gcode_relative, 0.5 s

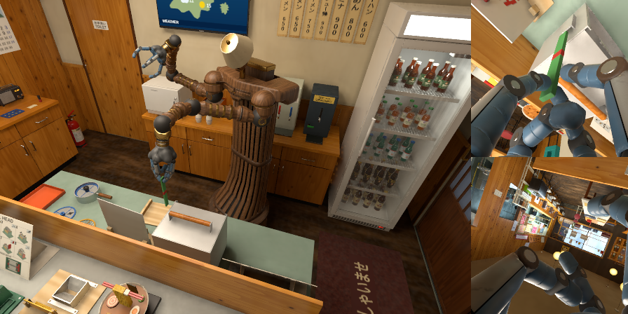R 525 -428 793, 91 0 -43, 16 93 34, 0, tips 0 34 122, 74 0 179, 0 32 179, -75 0 179. L 835 269 468, 23 12 -96, -84 -48 -26, 0, tips 0 32 179, 11 0 180, 0 26 113, -11 0 180. Base. Camera 1226 1192 1319, -56 -58 -60, -73 68 3

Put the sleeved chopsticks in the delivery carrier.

T1 G91 G1 X0.5 Y-0.2 Z-0.2
T2 G91 G1 X-3.6 Y10.9 Z-39.8 A0.3 B-0.3 C0.3 S0.0
